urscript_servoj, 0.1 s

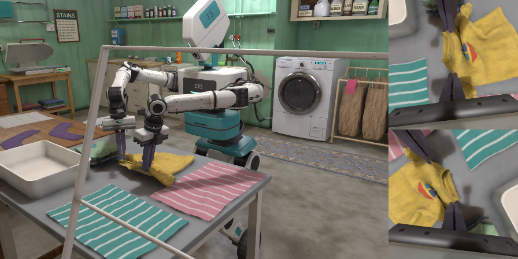R joints 108 9 -118 60 -59 72 -8, 588 -56 57, 6 10 -99, 78 -62 -2, 2. L joints 97 21 -98 60 -71 78 -54, 603 103 58, 4 -24 -97, -100 1 -4, 3. Torso joints 214. Base. Camera 1339 941 553, -74 -60 -30, -63 78 -1
servoj([1.8833, 0.1602, -2.0631, 1.0462, -1.0359, 1.2576, -0.1473]) # right
rq_move(250) # right
servoj([1.6980, 0.3673, -1.7141, 1.0393, -1.2461, 1.3698, -0.9484]) # left
rq_move(248) # left
set_torso([0.214])
set_base([0.000, 0.000, 0.0000])

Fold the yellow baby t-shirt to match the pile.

servoj([1.9444, 0.2106, -2.0296, 1.1198, -1.0426, 1.2590, -0.1853]) # right
rq_move(252) # right
servoj([1.7566, 0.3991, -1.7007, 1.1138, -1.2584, 1.3810, -0.9006]) # left
rq_move(255) # left
